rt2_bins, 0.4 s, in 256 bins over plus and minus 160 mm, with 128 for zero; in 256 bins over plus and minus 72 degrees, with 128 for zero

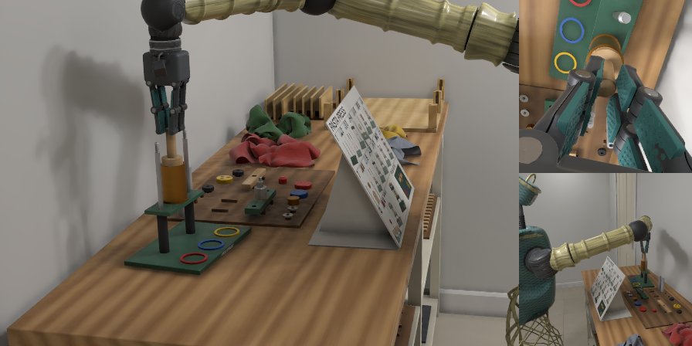R 911 -179 269, 0 -1 -100, 82 -57 1, 16. Base. Camera 1097 1525 643, -20 -94 -27, -97 22 -4

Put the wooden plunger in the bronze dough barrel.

0 128 128 124 128 128 128 235 128 128 128
